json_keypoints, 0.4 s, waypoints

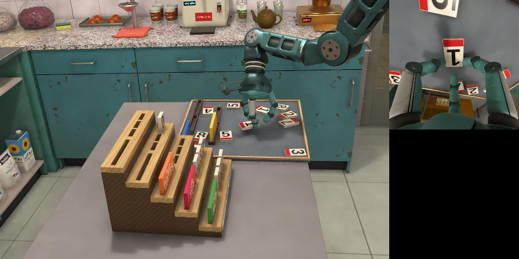R 449 -116 43, -8 -4 -100, -1 -100 4, 37, tips 0 -28 152, 25 14 152, -20 12 150. Base. Camera 179 1066 644, 34 -82 -46, -93 -35 -6
{"arm": {"points": [458.4, -111.2, 162.9, 449.5, -87.7, 42.2, 449.1, -144.3, 44.5], "thumb": [0.0, -28.1, 152.2], "index": [24.6, 14.2, 151.8], "middle": [-20.2, 11.7, 150.4]}, "base": [0.0, 0.0, 0.000]}

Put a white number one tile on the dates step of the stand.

{"arm": {"points": [431.3, -146.7, 165.5, 442.6, -152.8, 44.4, 457.1, -190.8, 54.9], "thumb": [0.0, -24.7, 150.5], "index": [20.4, 11.6, 150.5], "middle": [-20.0, 11.3, 150.2]}, "base": [-0.3, 0.0, 0.000]}
